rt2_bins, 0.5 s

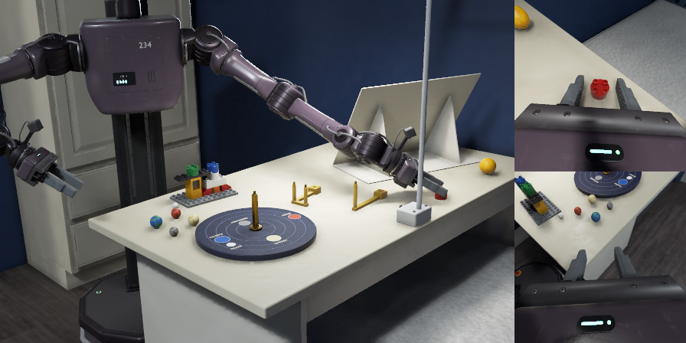R 557 -185 111, 22 79 -58, 96 -26 0, 45. L 623 728 30, 29 82 -50, 94 -33 0, 51. Base. Camera 2048 -91 604, -93 22 -31, 24 97 -3

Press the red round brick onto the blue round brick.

0 128 128 128 128 128 128 151 128 128 121 128 128 128 136 128 128 128
